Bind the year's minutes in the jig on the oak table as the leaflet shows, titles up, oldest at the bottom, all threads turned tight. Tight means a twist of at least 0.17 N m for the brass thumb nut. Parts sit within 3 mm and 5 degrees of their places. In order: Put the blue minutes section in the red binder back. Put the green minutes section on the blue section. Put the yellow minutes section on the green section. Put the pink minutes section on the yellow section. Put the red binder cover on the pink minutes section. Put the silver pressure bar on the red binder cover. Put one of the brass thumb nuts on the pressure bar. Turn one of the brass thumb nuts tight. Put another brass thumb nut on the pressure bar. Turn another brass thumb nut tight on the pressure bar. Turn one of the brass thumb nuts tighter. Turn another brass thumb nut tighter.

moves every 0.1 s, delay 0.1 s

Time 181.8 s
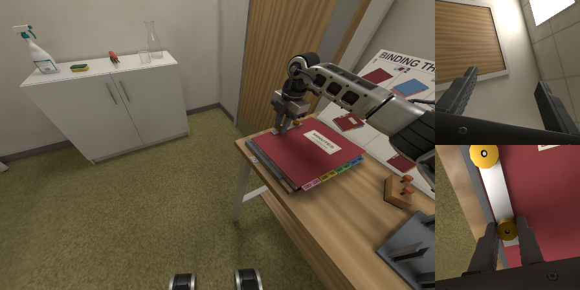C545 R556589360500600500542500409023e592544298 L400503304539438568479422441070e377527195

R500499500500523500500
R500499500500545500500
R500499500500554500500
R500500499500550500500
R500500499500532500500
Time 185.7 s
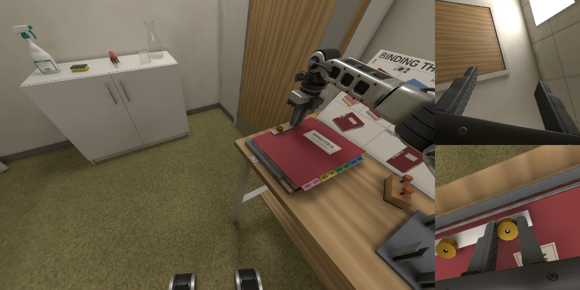C545 R574589369500600500598500521024e592539299 L400503304539438568479422441070e377527196

R500501500500560500500
R500501500500560500500
R499501500500559500500
R499501500500556500500
R499501500500536500500
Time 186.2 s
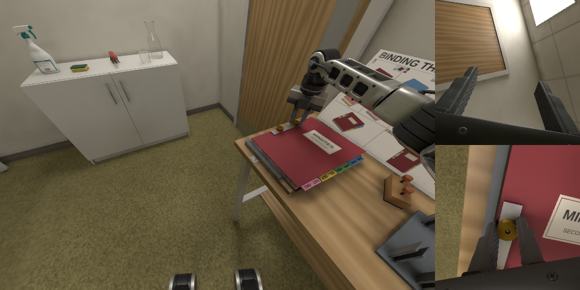C545 R574589369500600500566500425023e592540299 L400503304539438568479422441070e377527195

R499501500500514500500
hold
hold
R499501501500523500500
R499501501500545500500
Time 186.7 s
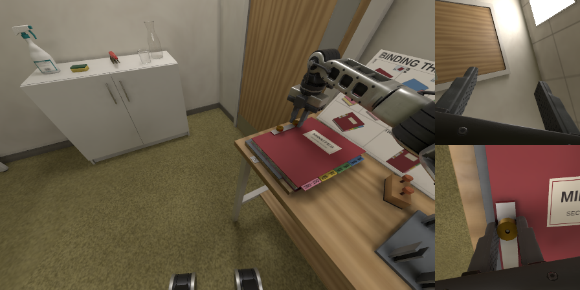C545 R574589369501600500546500411024e591540299 L400503304539438568479422441070e377527196

R499501501500553501500
R500500501500550501500
R500500501500532500500
R499500501500513500500
R499500501
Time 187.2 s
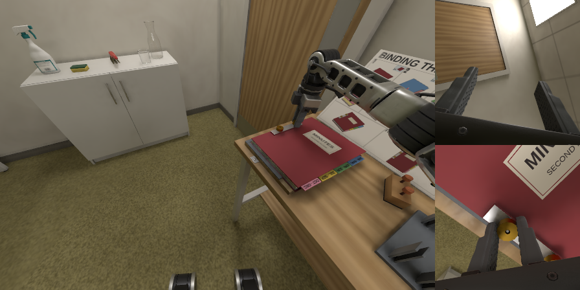C545 R574589369500600499482500402023e591541300 L400503304539438568479422441070e377527196

hold
R499500501501500500512
hold
hold
hold
R501498500500499500500
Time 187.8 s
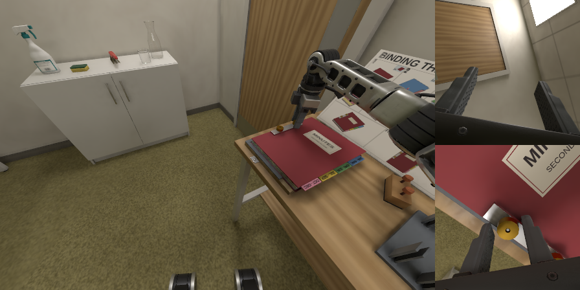C545 R574589369500600500481500402035e591541299 L400503304539438568479422441070e377527195

R500492500500491500500
R499486499500482500500
R494484497499472500500
R487485494500464500500
R478491489500456500500
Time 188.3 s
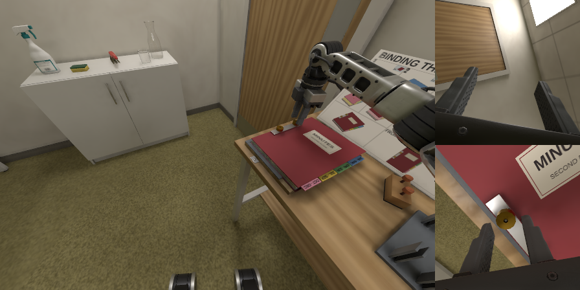C545 R571583368500600500520500402035e592539299 L400503304539438568479422441070e377527195

R472497485500451500500
R470500485499453500500
R473501487499458500500
R480504490500467500500
R488509493500476501500
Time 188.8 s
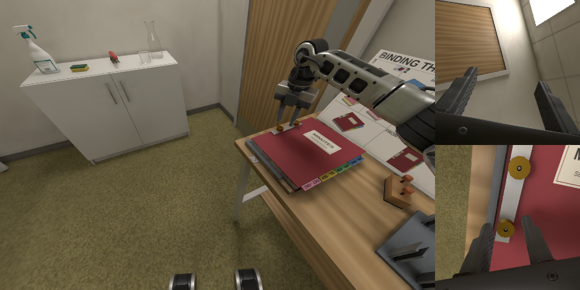C545 R557582361501600500584500445035e592539299 L400503304539438568479422441070e377527195

R495512497500483501500
R498514499500489500500
R500512500500493500500
R500509500500495500465
hold
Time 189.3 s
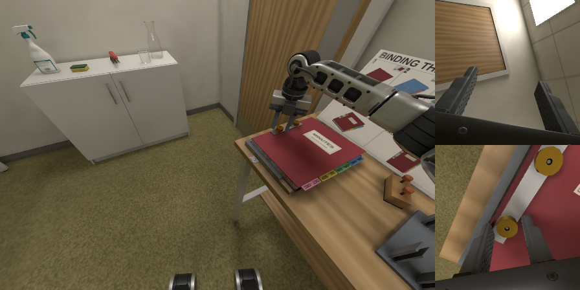C545 R556589360500600500593500464035e593542298 L400503304539438568479422441070e377527195

hold
hold
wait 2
R500500500500525500500
R500500500500545500500
R500500500500535500500
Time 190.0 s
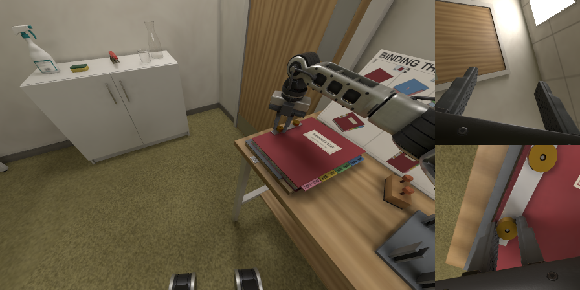C545 R556589360500600500578500437023e592543298 L400503304539438568479422441070e377527195

R500500500500514500500
hold
hold
R500500500500523500500
R500500500500545500500
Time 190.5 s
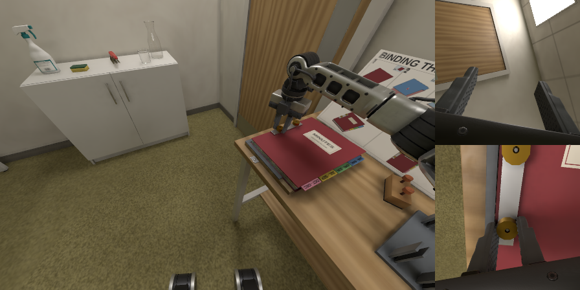C545 R556589360500600500561500421024e592543298 L400503304539438568479422441070e377527195

R500500500500553500500
R501500500500550500500e497508500
R501500500500532500500
hold
hold
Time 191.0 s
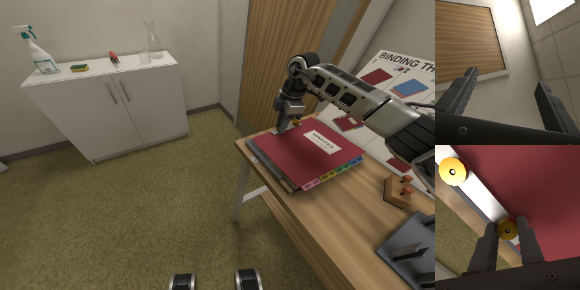C545 R556589360500600500499500400023e591546298 L400503304539438568479422441070e377527195

hold
R500500500500501500517
hold
hold
hold
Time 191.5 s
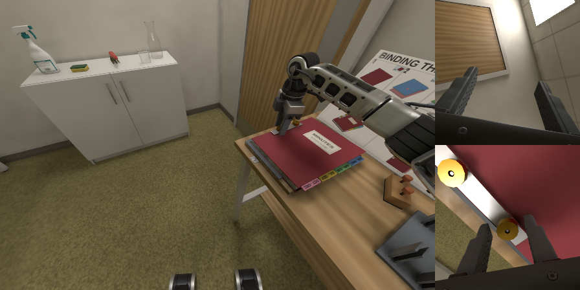C545 R556589360500600500499500400040e591546298 L400503304539438568479422441070e377527195

R500494500
R500482500
R499472500
R499469499
R496468498499500500509e500478503
R493467497e499473504
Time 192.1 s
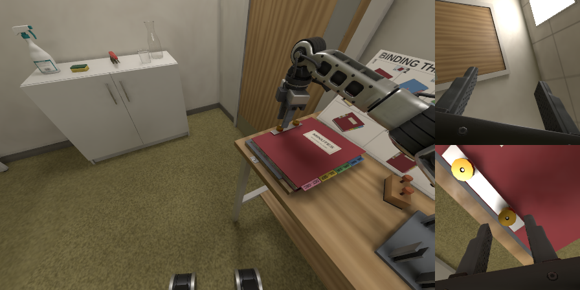C545 R556577360500600500499500400040e591539300 L400503304539438568479422441070e377527195

R489468495500500500519e499470504
R485470493500500500500e499472502 Le500501501
R485475493500500500508e498476500
R487482494e497480502 Le501499500
R492488496500500500504e498487500
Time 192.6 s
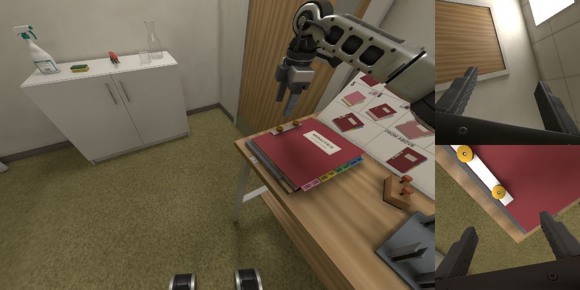C545 R549562357500600500499500400076e590525301 L400502304539437568479422440070e377527195

R494491497e499491500 Le500497500
R497497498
hold
hold
hold
